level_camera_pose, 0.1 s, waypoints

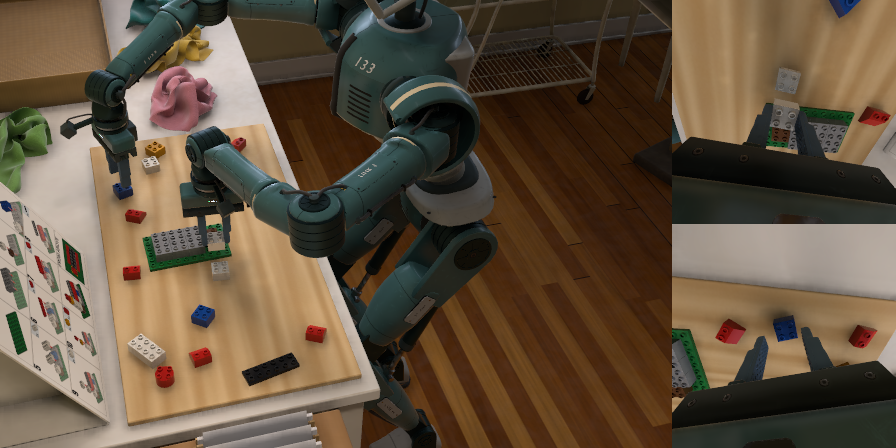R -417 1169 1489, 0 100 0, -57 0 82, 46. L -198 1155 1286, 1 100 -1, -98 1 -20, 31. Base. Camera 2035, 2 66 75, 100 -3 0
R396792622500600500443500582046 L450789572501600499402501480031 B500500500

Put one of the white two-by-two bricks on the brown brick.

L446790585500600500405500470018 B501500500
